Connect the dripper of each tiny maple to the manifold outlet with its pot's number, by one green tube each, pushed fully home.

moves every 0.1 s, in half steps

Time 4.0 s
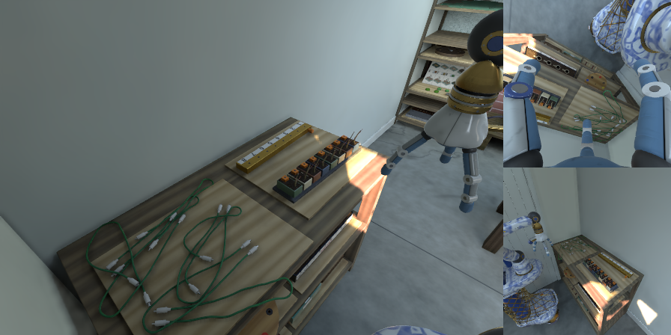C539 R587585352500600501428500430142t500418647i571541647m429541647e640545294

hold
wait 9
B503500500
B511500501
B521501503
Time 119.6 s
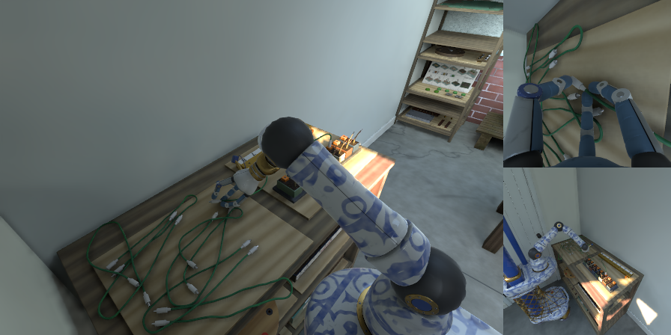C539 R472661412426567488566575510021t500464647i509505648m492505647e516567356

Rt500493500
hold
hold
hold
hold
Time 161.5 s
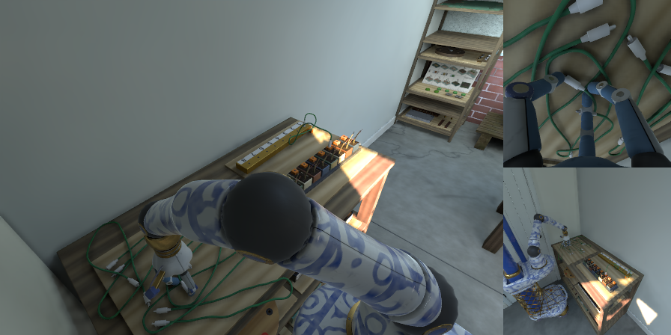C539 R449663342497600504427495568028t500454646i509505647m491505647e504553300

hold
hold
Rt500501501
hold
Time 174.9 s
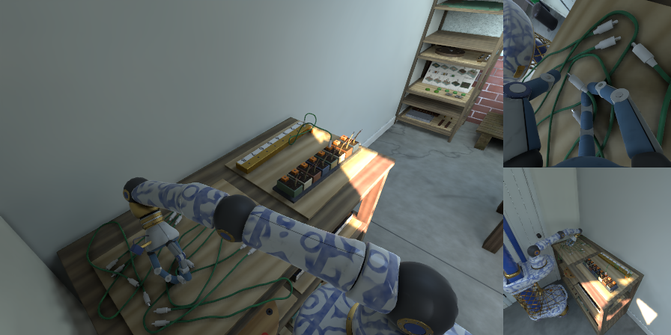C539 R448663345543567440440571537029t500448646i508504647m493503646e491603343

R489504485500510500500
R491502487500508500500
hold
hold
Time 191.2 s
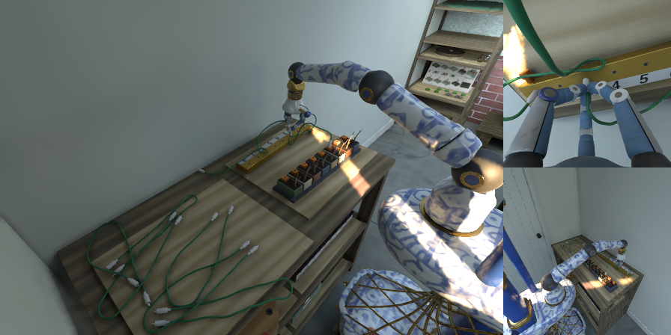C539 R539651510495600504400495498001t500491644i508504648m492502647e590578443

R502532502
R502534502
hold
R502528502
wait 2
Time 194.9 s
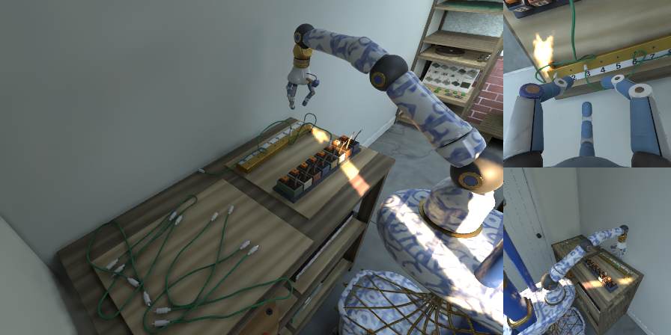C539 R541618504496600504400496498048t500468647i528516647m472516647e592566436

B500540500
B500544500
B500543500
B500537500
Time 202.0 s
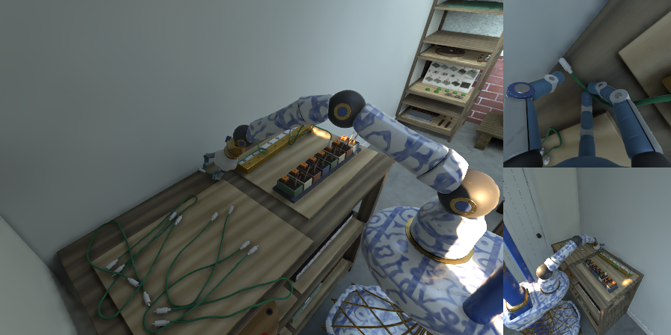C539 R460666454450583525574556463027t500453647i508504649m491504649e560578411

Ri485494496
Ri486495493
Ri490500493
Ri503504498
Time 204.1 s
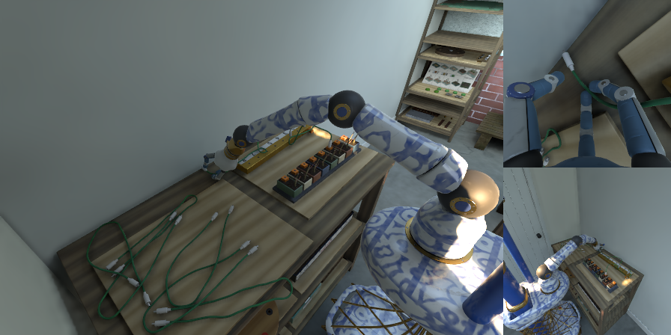C539 R460666454450583525574556463030t500453647i512505647m491503648e560579411

Ri500501501m485507502
R502502498i502506500m490510503
R510502497498506496500i503510499m497512505
R518504496498514494500i504512498m509511503
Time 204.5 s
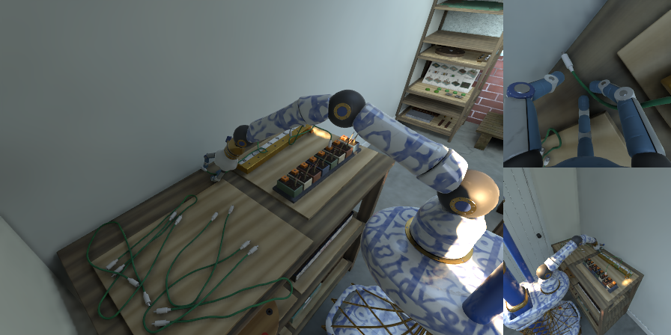C539 R461666454450583525574556462038t500453647i512507647m480504648e560578411

R520506498498516494500i505510498m520510500
R520506500498514496500i505506500m523513498
Ri504500503m521512497
Ri500493504m510509499
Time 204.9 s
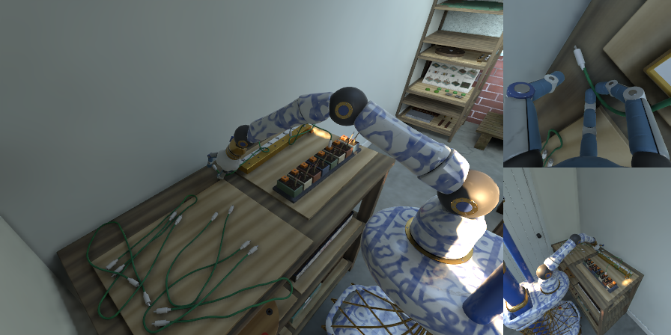C539 R464666453454584528571554455034t500453647i516514645m500508648e559575408

Ri493485501m497507501
hold
Ri498493501m483498501
Ri501494500m482498500
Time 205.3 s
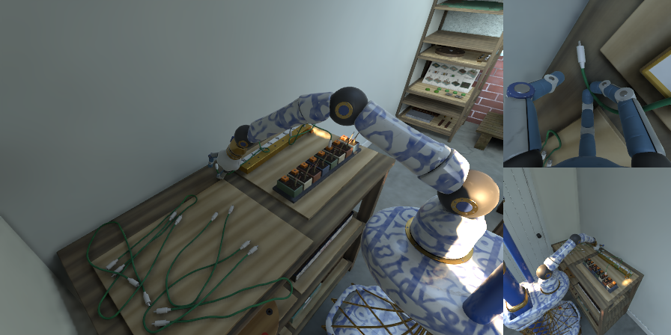C539 R464666454455585528571553454028t500453647i512506647m494503648e559575408

Ri503498499m483498499
Ri504502499m485504499
Ri503505500m494509501
Ri500504501m505514504
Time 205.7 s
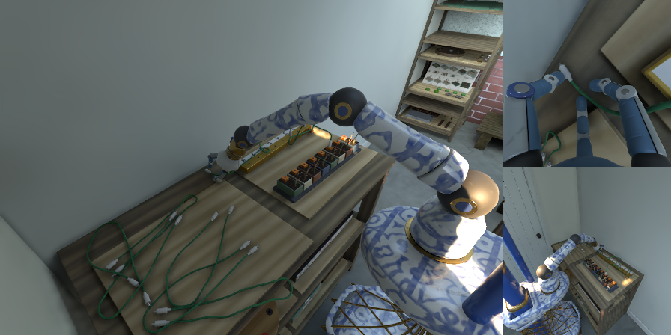C539 R464667454455584528571554454040t500453647i515505646m478502647e559576408

Ri491499501m508513501
R504502498500500498500i486497500m522507499
Ri491497500m523509498
Ri498498499m523511497
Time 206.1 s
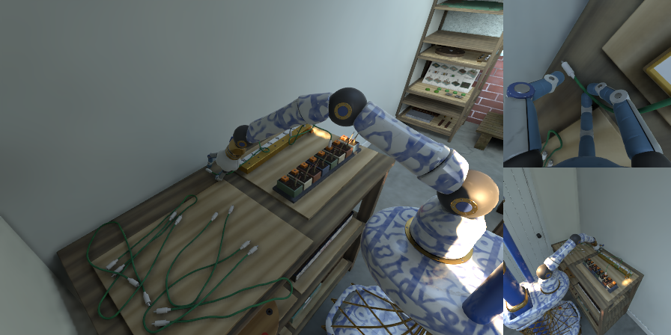C539 R464666453455585528571553454028t500453647i507505648m490505649e559575408

Rm525507493
Ri497499498m523506491
R502508504m518505490
Rm507509495
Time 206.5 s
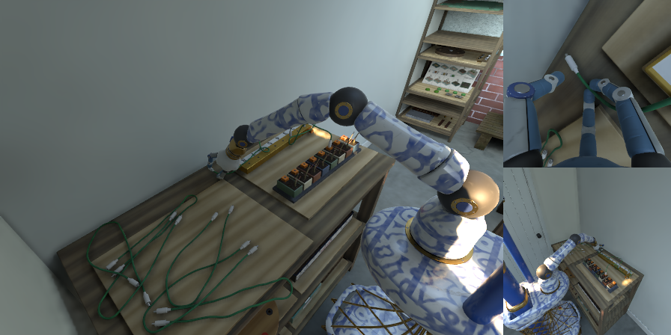C539 R464666453455585528571553454029t500453647i514505649m498505649e559575408

Ri488498496m497511498
Ri484498494m492510499
Ri481497492m490506499
Ri489497496m492502499
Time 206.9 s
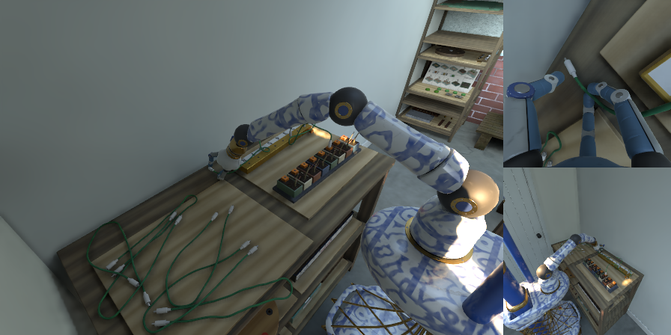C539 R464666454455585528571553454028t500453647i507505647m493507646e559575409

Ri498499499m495500501
Ri503500501m500499503
Rm509496501
Rm514496499
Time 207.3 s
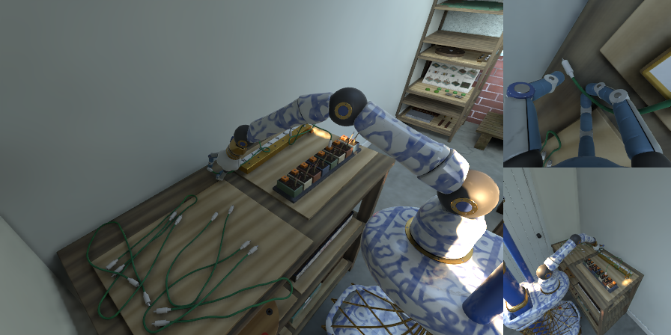C539 R464666454455585528571553454026t500453647i506503647m490503647e559576408

Ri501501500m514497499
Ri499503500m513499498
Ri495505498m509501497
Ri489507496m504503496
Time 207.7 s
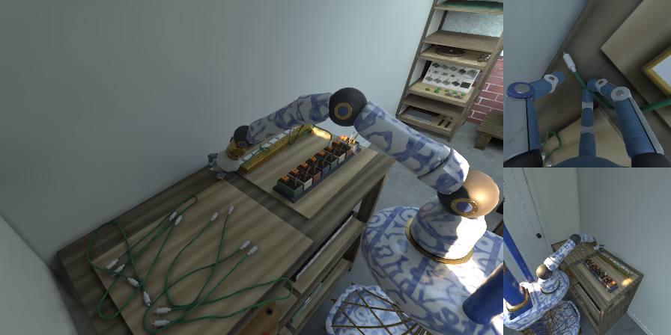C539 R464666453455585528571553454025t500453647i513502648m499502648e559575408

Ri484508494m492508500
Ri480508493m489508501
Ri480506493m488506500
hold
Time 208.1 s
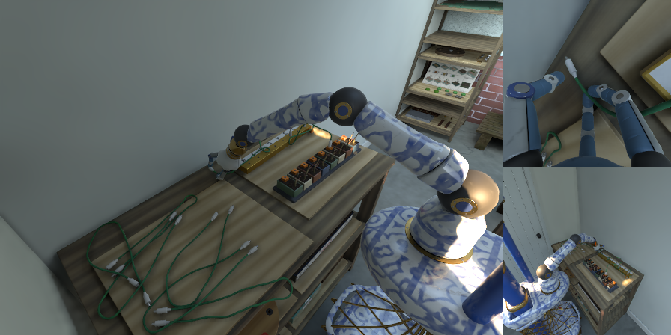C539 R464666454455585529571553454028t500453647i504508646m492506647e559576408

Ri505495501m504496500
Rm513494499
Rm514497499
Ri503498501m511499499
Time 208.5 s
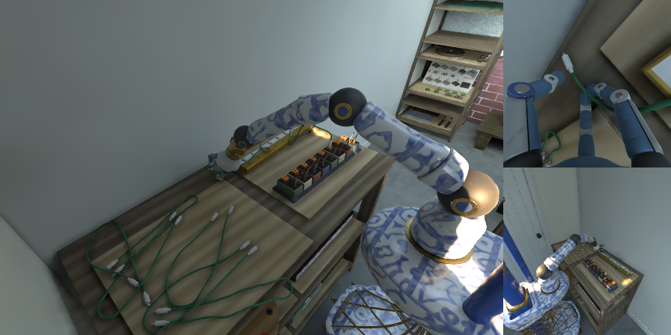C539 R464667453455585528571553454024t500453647i505504646m493501647e559576408

Rm502503500
R494500504504510504500i499501500m499503499
R487498509511526507500m498503499
R479496510515538513500
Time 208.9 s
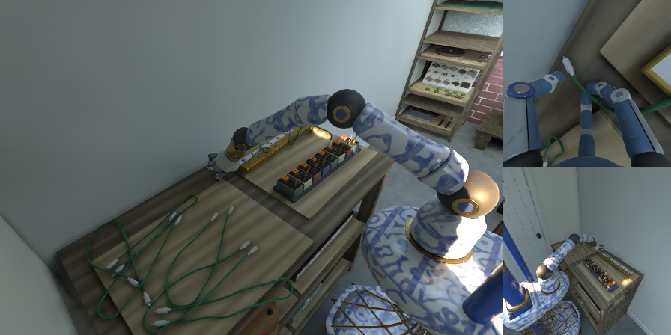C539 R463667455456583535566556450025t500453647i507504646m493502647e556576404

R475496510519542516500
R479496510517536517500
R481496508515530517500
R487496507511520513500
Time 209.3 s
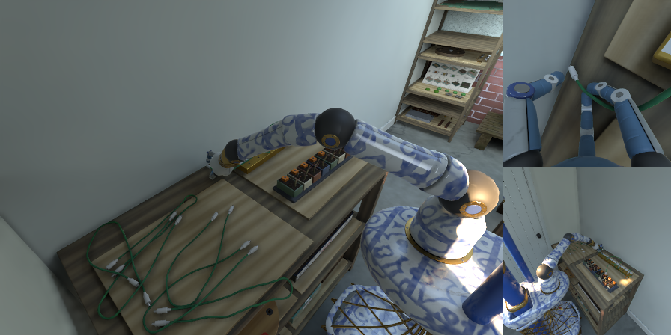C539 R459666457459573554545568442026t500453647i507504647m493504647e547581388

R490496503509512507500
R496498502504506504500
hold
hold
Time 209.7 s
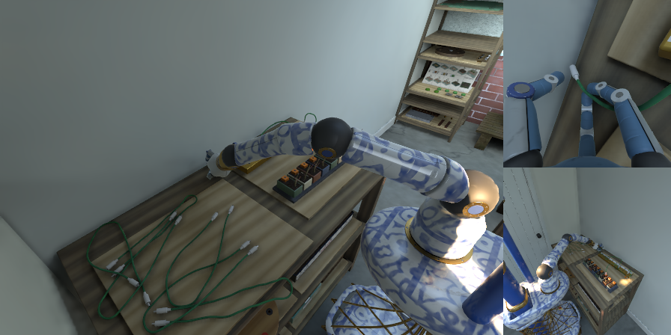C539 R457666458459570559540572443026t500453647i507504647m493504647e545583384

hold
R497500508502504502500
R493500517504506504500
R492502521506506503500
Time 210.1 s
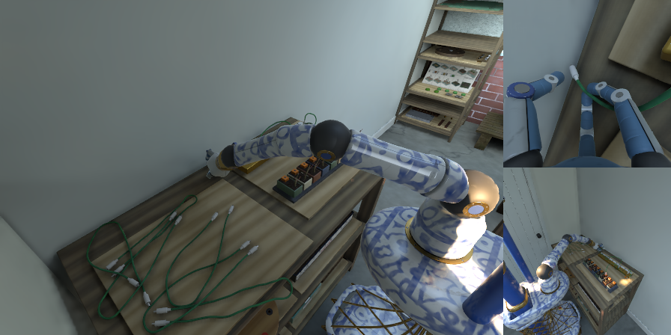C539 R457666460460568561537573443026t500453647i507504647m493504647e544585384

R492500521506506503500
R494500519506506503500
R495500514504504504500
R497500508502504502500
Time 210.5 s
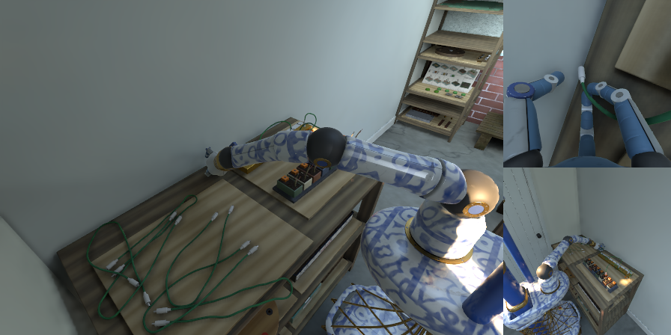C539 R456666464461565565534576444026t500453647i507504647m493504647e543590384

R499498506502502502500
hold
hold
hold
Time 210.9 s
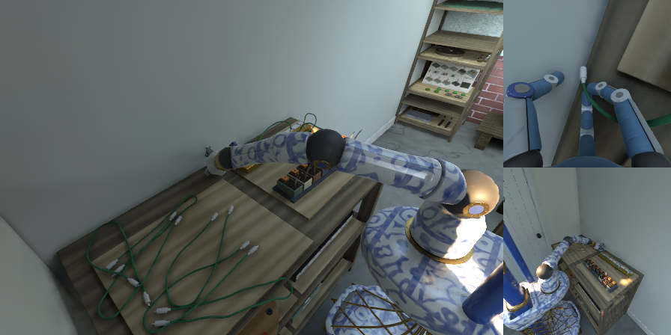C539 R455666464461564566533577445026t500453647i507504647m493504647e543591384

Rt500511500
Rt500528500
hold
hold
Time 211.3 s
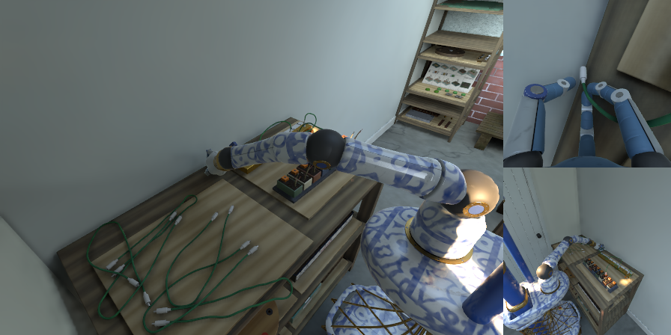C539 R455666464461564566533577445011t500476647i507504647m493504647e543591384

hold
hold
hold
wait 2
R501500506498510498500
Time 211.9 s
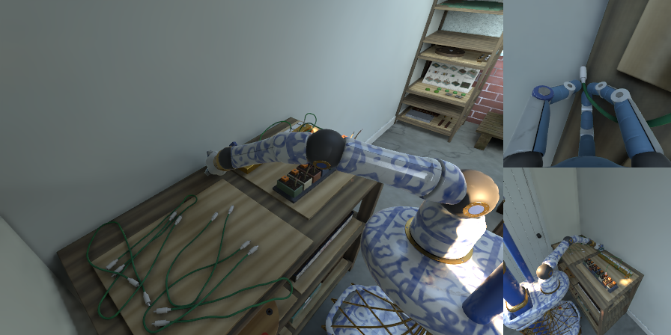C539 R455666465461564566532577444007t500481647i507504647m493504647e543591384

R499500512496518498500
R499500514496518498500
R501500512498516498500
R500498504498510498500
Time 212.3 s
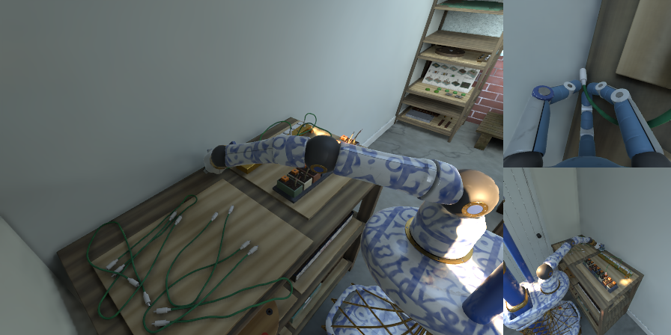C539 R456666467471567569526574439007t500481647i507504647m493504647e542597388

hold
hold
R502500500
hold
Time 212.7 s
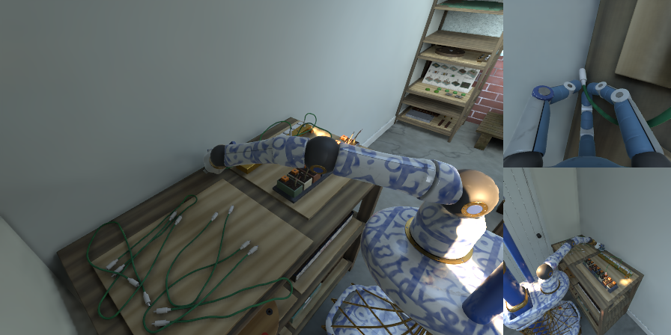C539 R456666467472567569526574438007t500481647i507504647m493504647e543598389

hold
Rt500504500i498499500m503499500
Rt500506500i496497500m505497500
Rt500506500i495497500
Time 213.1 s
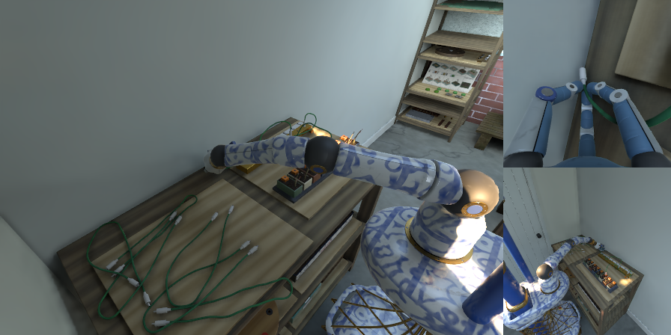C539 R456666467472567569526574438004t500484647i507504647m494503648e543598389

Rt500506499i494497499m506497499
Rt500507499i493497498
Rt500507499i496499498m505498498
Rt500504498i494497497m507497497
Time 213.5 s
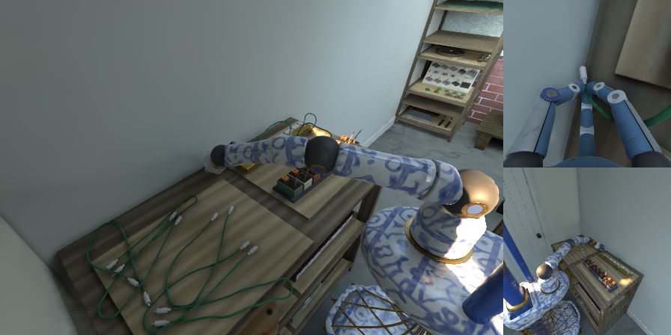C539 R456666467472567569526574438002t500487648i507504649m494503649e543598389

Rt500508496i488493493m513493493
Rt500512494i483490490m518490489
Rt500515492i480489487m520489487
Rm519490487
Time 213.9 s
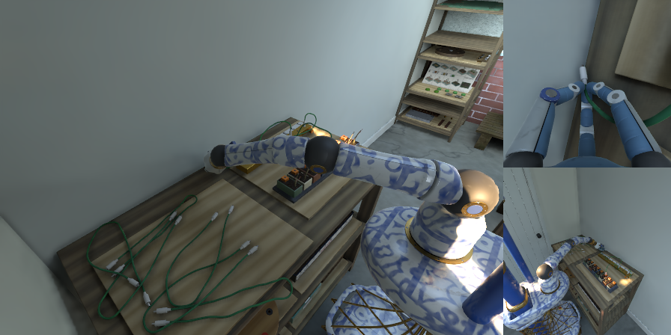C539 R456666467472567569526574438000t500487648i506503649m496502649e543598389

hold
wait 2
R500498500
R502494498
R504490498
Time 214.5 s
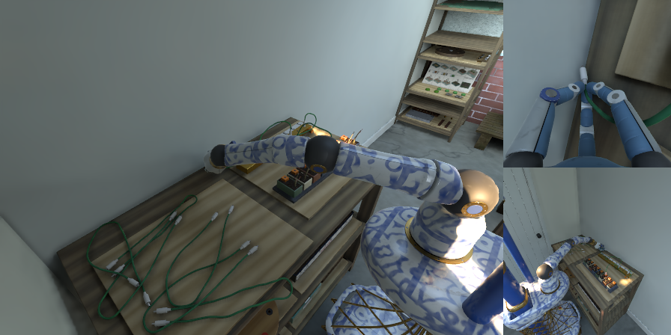C539 R456665467471567569526574438000t500487648i506503649m496502649e543597388

R506486496
R506484496
R506486496
R504488496
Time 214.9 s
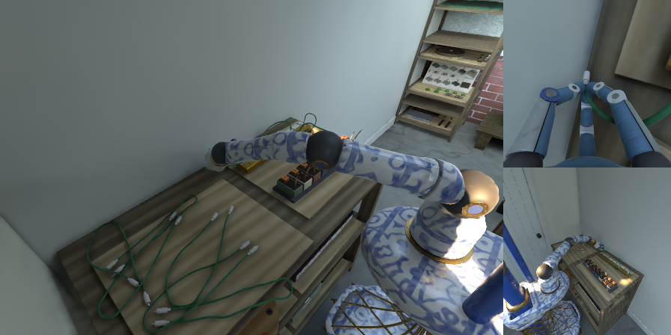C539 R457662466471567569526574438000t500487648i507503648m496502649e543593387

hold
R500498498
hold
hold
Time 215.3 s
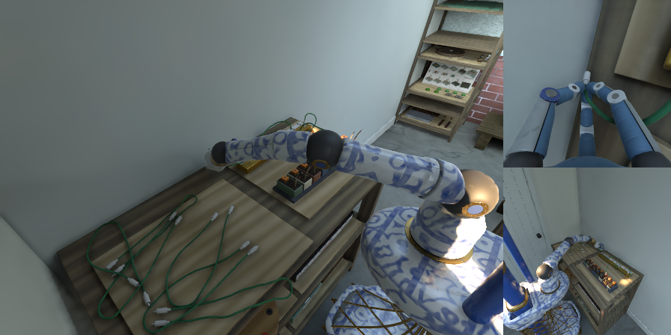C539 R457662466472567569526574438000t500487648i507503648m496502649e543592387

hold
R506478501498502502500
R514452503496504502500
R525420506494506504500
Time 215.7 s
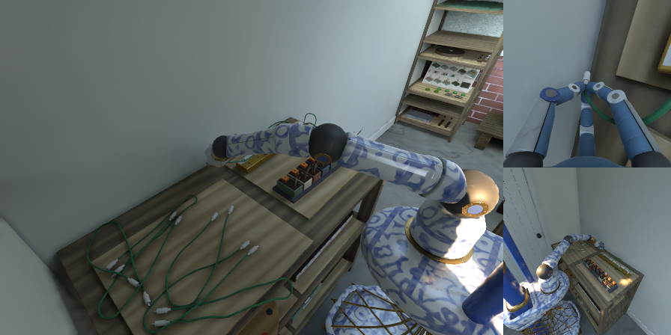C539 R459655466472568568524574437000t500487648i507503648m496502649e544588386

R529400508494508504500
R533386507492508505500
R537380509491508507500
R541378511491510507500
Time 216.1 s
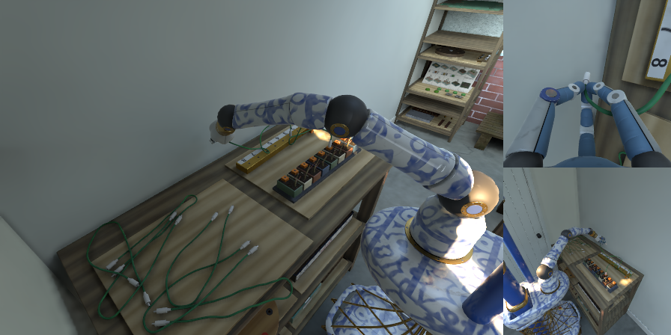C539 R466631468472570566516571431000t500487648i507503648m496502649e551571387

R545380510489512507500e542434502
R557390513487516509500
R572406518483520511500
R588432523479524512500
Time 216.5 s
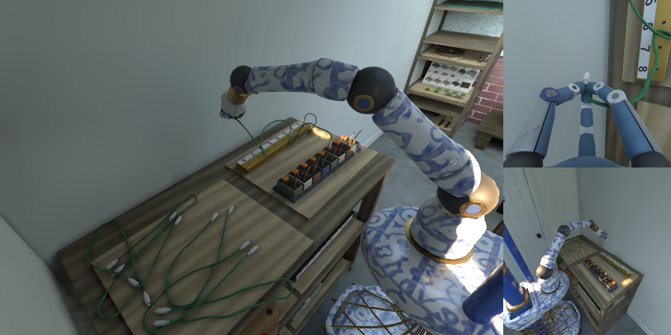C539 R477611470474574562505565424000t500487648i507503648m496502648e562556387

R601456526477528514500
R607476527475530514500
R609490527475532514500
R609498527475534514500
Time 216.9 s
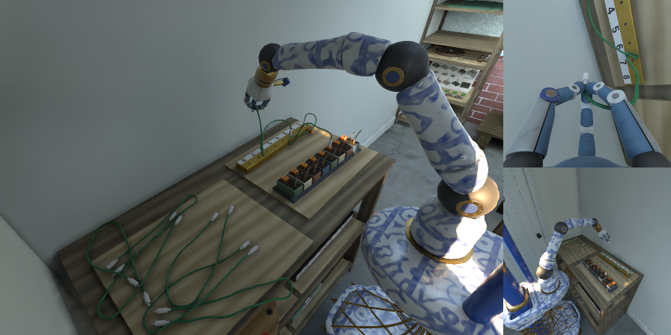C539 R502605476478582553478549415000t500487648i507503648m496502648e575545390

R611500527477534512500
R611500527477534512500
R611500527477536512500
R611500527477536510500
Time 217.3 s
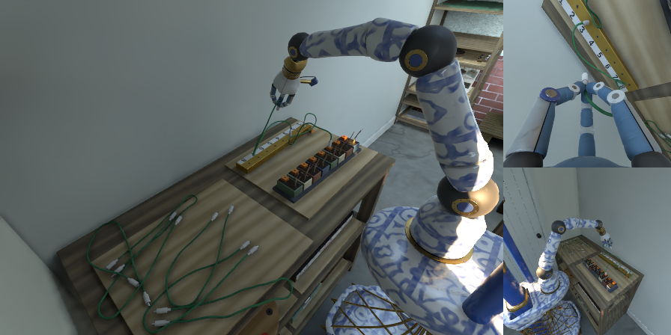C539 R525605481482588544452532418000t500487648i507503648m496502648e587538391

R611498529477536508500
R611498529477536508500
R611500527478536506500
R611500527478538506500
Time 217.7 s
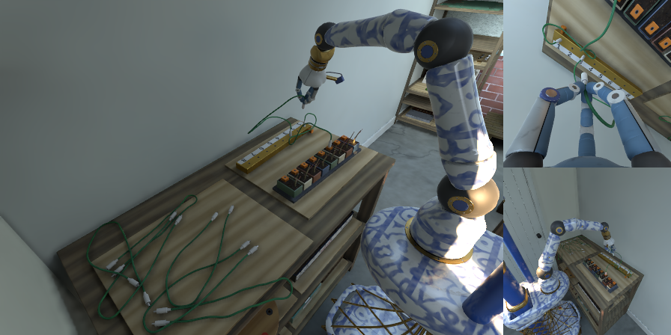C539 R549606487487593533431516430000t500487648i507503648m496501648e595536394

R609498527480538506500e518502519
R609500529480538504500
R607504527480538502500
R607516527482538502500
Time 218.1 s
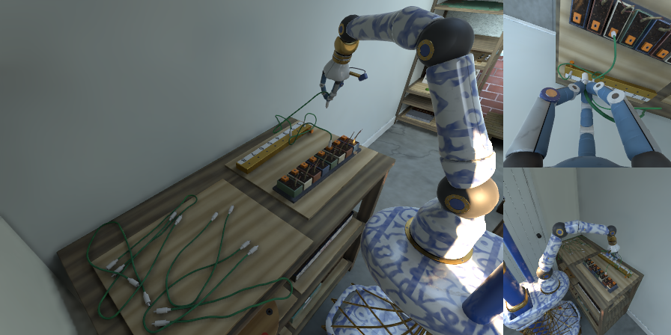C539 R572606492492597523413504451000t500487648i507503648m496501648e599537399

R603534525484536501500
R586564521486530499500
R564590517490522499500
R541600511494516499500
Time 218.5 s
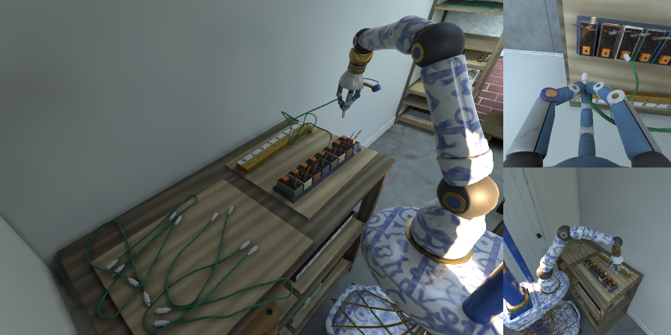C539 R589621496495599515405500469000t500487648i507503648m496501648e601541407

R524594504496510500500
R514570503
R508542501500502500500
R504520500
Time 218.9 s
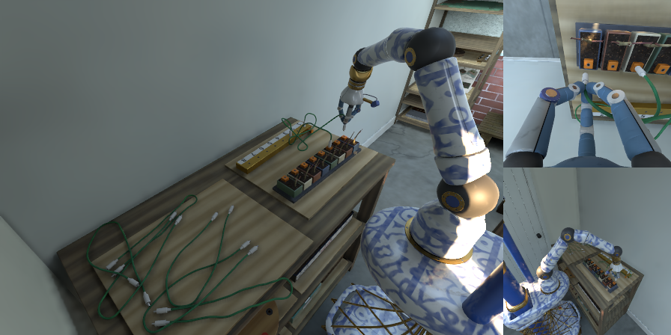C539 R592635497496599513404499472000t500487648i507503648m496501648e600544412

R502510500
hold
hold
hold
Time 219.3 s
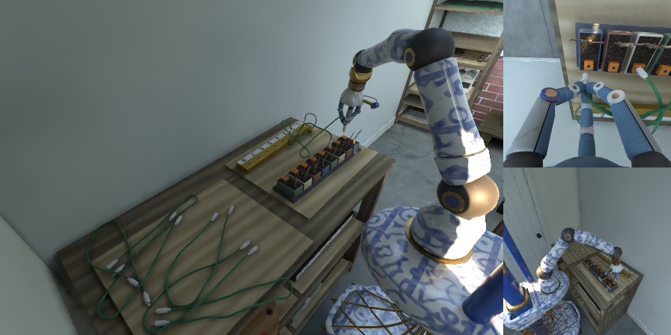C539 R592635497496599514404500472000t500487648i507503648m496501648e600544412

R500500500
hold
hold
hold
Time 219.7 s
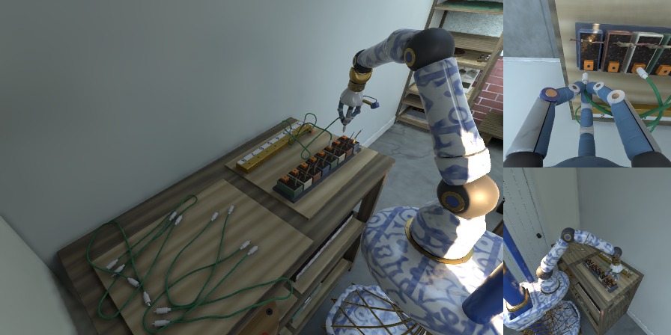C539 R592636497496599514404500472000t500487648i507503648m496501648e600544412

R504504496496500500500
R507508491490500503500
R507510491490500503500
R505510494492500503500
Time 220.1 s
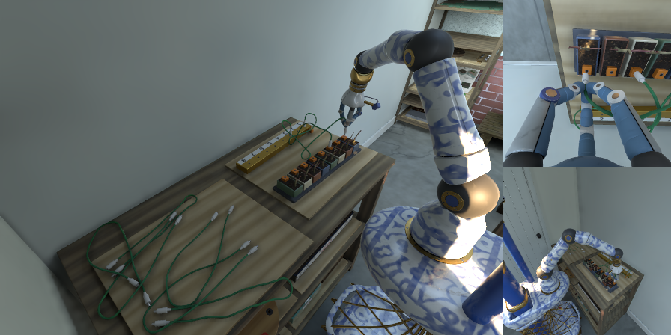C539 R593637496494599509404497473000t500487648i507503648m496501648e601545414

R502510496
R500508500
R498508502
R496506504
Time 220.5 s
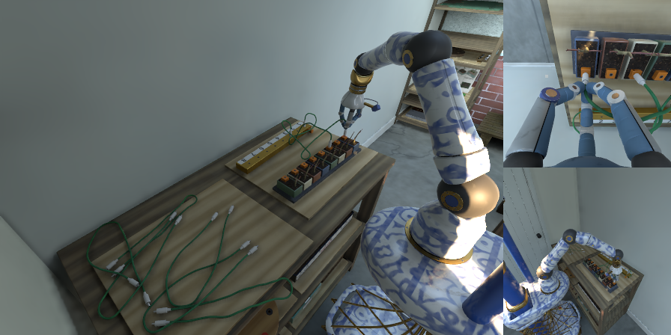C539 R593639495494600507404496473000t500487648i507503648m496501648e601546415

R496506504
R498508502498500500500
R500516500496500496500
R502524500493500493500e483518515
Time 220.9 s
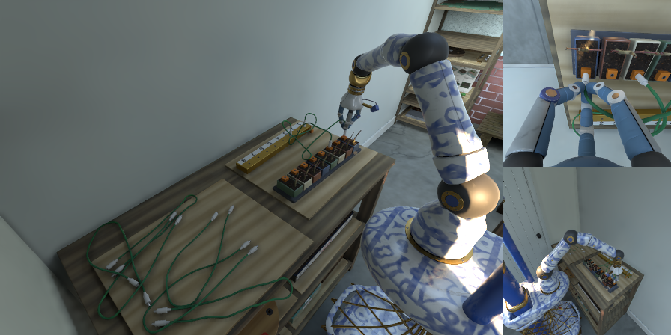C539 R593641496495600505404497473000t500488648i506503648m496501648e601547417

R504524500491500493500t500514493e481522516
R504524500491500493500t500511495i485492492m514493492e485522517
R502522500494500495500t500508497i487494494m511495494
R498520498496500496500
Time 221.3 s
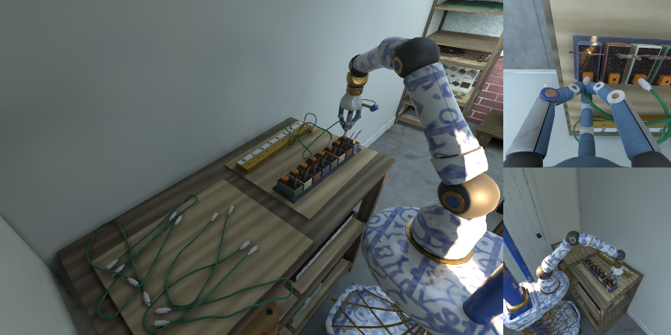C539 R594642496500600502404500473000t500487648i506503648m496501648e598550419

Rt500509496
hold
hold
R494520497
R490520497
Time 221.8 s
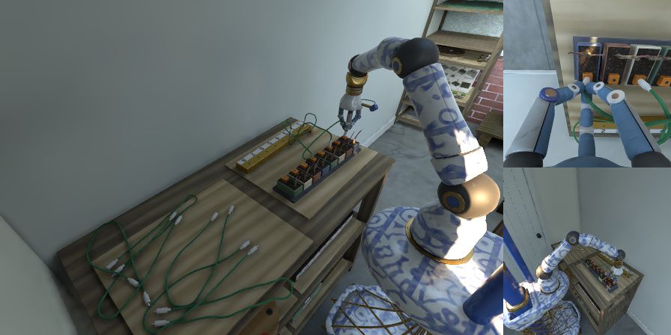C539 R594642495501600501404501473000t500487648i506502648m496501648e597551419

R492522497
R494526499
R498528498
R500526500
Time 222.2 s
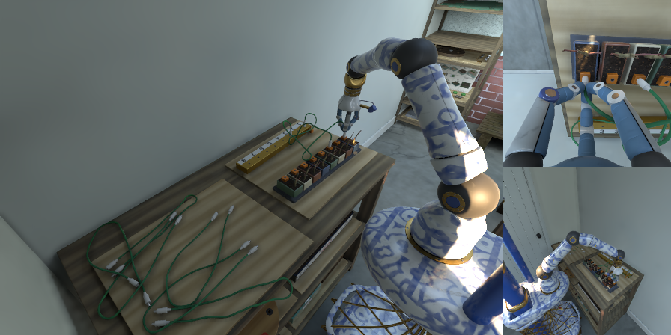C539 R593643495501600501404501473000t500487648i506503648m496501648e597551419

R500526498
R500528498
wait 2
R500528498496500500500
hold
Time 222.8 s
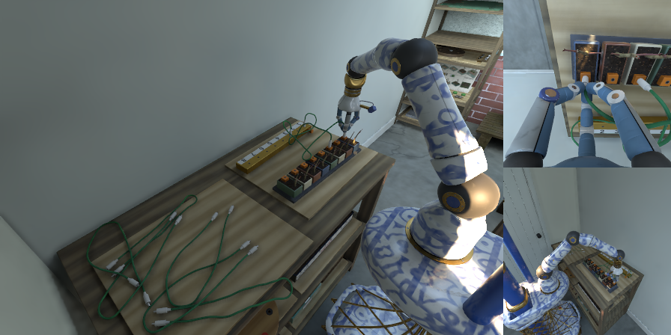C539 R593643495501600501404501473000t500487647i506503648m496501648e597551419

hold
R502532496
R502534496
R500536496
